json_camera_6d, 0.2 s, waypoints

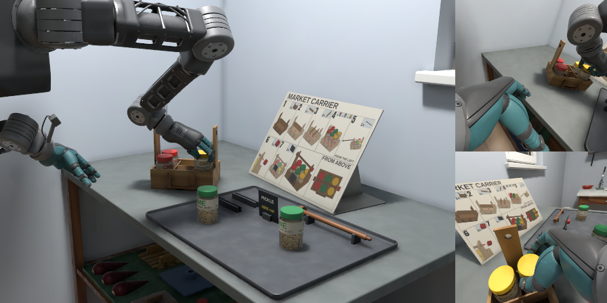R -74 11 1449, 39 64 66, 78 15 -60, 44, tips 16 17 124, 24 75 125, 6 77 125, -10 42 56. L -359 73 1279, 69 71 15, 11 10 -99, 96, tips 15 12 123, 21 -106 124, 4 -106 125, -13 -107 122. Base. Camera 474, 0 -97 -25
{"right": {"position": [-0.074, 0.011, 1.449], "rotation": [0.489, -0.752, 0.441, 0.782, 0.154, -0.605], "gripper": 0.044, "thumb": [0.016, 0.017, 0.124], "index": [0.024, 0.075, 0.125], "middle": [0.006, 0.077, 0.125], "ring": [-0.010, 0.042, 0.056]}, "left": {"position": [-0.359, 0.073, 1.279], "rotation": [0.718, -0.696, 0.005, 0.105, 0.102, -0.989], "gripper": 0.096, "thumb": [0.015, 0.012, 0.123], "index": [0.021, -0.106, 0.124], "middle": [0.004, -0.106, 0.125], "ring": [-0.013, -0.107, 0.122]}, "base": [0.000, 0.000, 0.000]}

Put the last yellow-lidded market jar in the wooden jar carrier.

{"right": {"position": [-0.074, 0.017, 1.450], "rotation": [0.490, -0.752, 0.441, 0.781, 0.154, -0.605], "gripper": 0.029, "thumb": [0.018, 0.038, 0.120], "index": [0.023, 0.064, 0.123], "middle": [0.006, 0.066, 0.123], "ring": [-0.010, 0.043, 0.056]}, "left": {"position": [-0.359, 0.073, 1.279], "rotation": [0.718, -0.696, 0.005, 0.105, 0.102, -0.989], "gripper": 0.096, "thumb": [0.015, 0.012, 0.123], "index": [0.021, -0.106, 0.124], "middle": [0.004, -0.106, 0.125], "ring": [-0.013, -0.107, 0.122]}, "base": [0.000, 0.000, 0.000]}
